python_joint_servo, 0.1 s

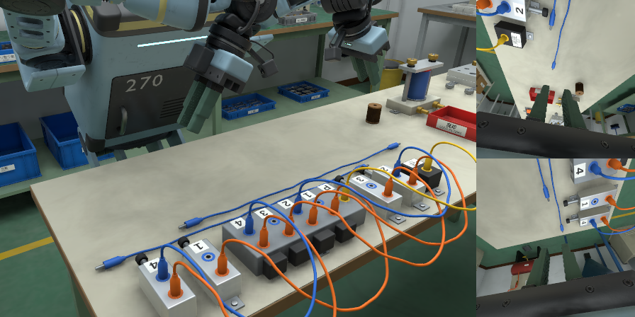R joints 151 15 -107 94 108 -110 -18, 483 -137 1005, -1 -52 -85, 100 -1 0, 22. L joints 157 40 -115 109 99 -109 -31, 476 300 1005, 0 53 -85, -100 1 1, 22. Torso joints 340. Base. Camera 1042 -441 1274, -72 51 -47, 58 82 1
right.servo_j([2.627, 0.255, -1.873, 1.640, 1.891, -1.924, -0.312])
right.gripper.move(0.022)
left.servo_j([2.735, 0.705, -2.010, 1.908, 1.726, -1.899, -0.539])
left.gripper.move(0.022)
torso.move(0.340)
base.move(0.000, 0.000, 0.000)

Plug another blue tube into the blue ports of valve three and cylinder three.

right.servo_j([2.626, 0.253, -1.873, 1.637, 1.890, -1.924, -0.313])
left.servo_j([2.734, 0.706, -2.011, 1.907, 1.725, -1.898, -0.541])
base.move(0.001, 0.025, 0.000)
